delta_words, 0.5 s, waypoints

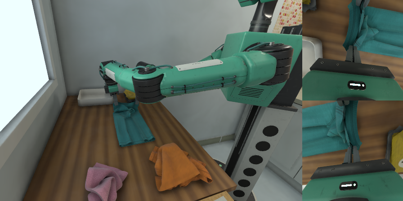R -58 379 803, -15 99 -4, -33 -1 94, 5. L -176 375 763, 15 99 7, 33 1 -94, 2. Base. Camera 1227, 3 41 91, 100 -8 0

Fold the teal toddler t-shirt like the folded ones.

R right 21 up 24 near 62 tipnear 1 tipleft 1 open 2 L right 21 up 24 near 61 tipright 1 close 2 B500500500
